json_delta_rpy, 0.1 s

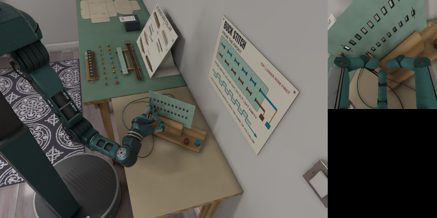R 326 -377 126, 92 5 -39, -34 -40 -85, 17, tips 0 -17 136, 15 8 136, -14 8 137. Base. Camera -194 -753 889, 56 37 -74, 59 -81 4

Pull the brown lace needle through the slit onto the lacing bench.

{"arm": {"position": {"x": 0.9, "y": 1.4, "z": 1.6}, "rotation": {"roll": 2.7, "pitch": 1.1, "yaw": -2.6}}}
